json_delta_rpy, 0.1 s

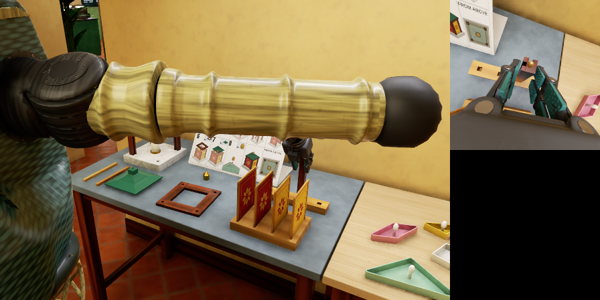R 670 -630 175, 57 -20 -79, -34 -94 0, 29. Base. Camera -474 -565 718, 90 16 -41, 17 -98 0

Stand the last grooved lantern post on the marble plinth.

{"arm": {"position": {"x": 0.4, "y": 0.1, "z": 0.3}, "rotation": {"roll": 0.1, "pitch": 0.0, "yaw": -0.1}, "grip": 0.00}}
